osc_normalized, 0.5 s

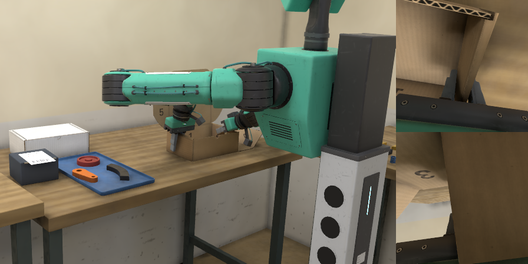R 545 -111 62, 87 0 -49, 0 100 -1, 2. L 545 120 30, 19 0 -98, 3 100 0, 19. Base. Camera -840 1307 571, 71 -66 -25, -67 -74 5

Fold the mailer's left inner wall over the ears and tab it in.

[-0.001, 0.002, 0.001, 0.000, 0.000, 0.000, 1.00, 0.004, 0.048, 0.013, 0.127, -0.132, 0.027, 0.24, 0.000, 0.000, 0.000]
